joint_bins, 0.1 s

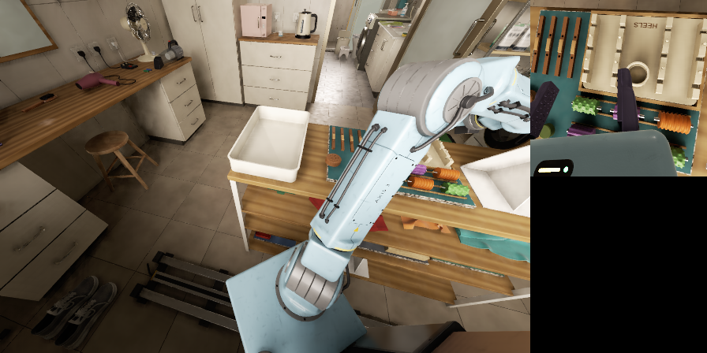R joints 56 27 -45 87 49 86 57, 229 -564 191, 72 -31 -62, -39 -92 0, 72. Torso joints 327. Base. Camera 11 151 493, 60 -28 -75, -43 -91 0

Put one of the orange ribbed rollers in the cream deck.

128 130 120 131 137 122 133 255 128 128 128 128
